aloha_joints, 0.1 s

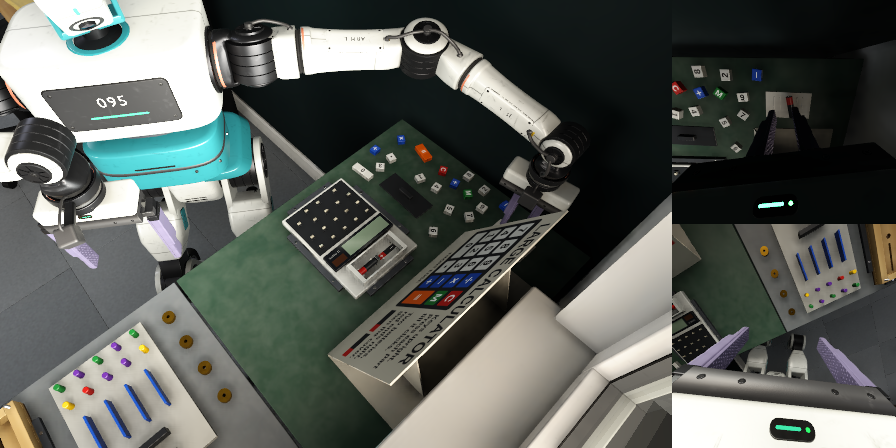R joints 110 12 -86 97 -69 96 -93, 373 8 254, 0 0 -100, 0 -100 0, 128. L joints 105 87 -118 51 -81 82 96, 308 740 63, -1 -2 -100, 73 68 -2, 30. Torso joints 293. Base. Camera 764 319 905, -52 4 -85, 13 99 -3
[1.834, 1.519, -2.057, 0.887, -1.406, 1.423, 1.673, 0.23, 1.926, 0.218, -1.494, 1.702, -1.206, 1.671, -1.625, 1.00, 0.293, 0.000, 0.000, 0.000]

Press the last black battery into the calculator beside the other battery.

[1.760, 1.445, -2.086, 0.781, -1.312, 1.357, 1.652, 0.23, 1.926, 0.218, -1.494, 1.701, -1.205, 1.672, -1.625, 1.00, 0.293, 0.000, 0.000, 0.001]
